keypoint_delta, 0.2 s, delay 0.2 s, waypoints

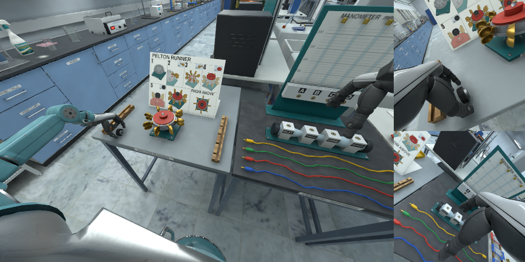R 354 219 251, 0 100 0, 34 0 94, 96, tips 15 -12 123, 21 106 124, 4 106 125. L -386 492 452, 24 97 -5, -19 0 -98, 36, tips 15 -12 125, 15 -82 125, 6 -43 74. Base. Camera 1367, 0 74 68, 100 0 0

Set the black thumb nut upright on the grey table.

R500501500t500500500 L481507504537487492537487492t500500500i500500500m500500500 B500500500
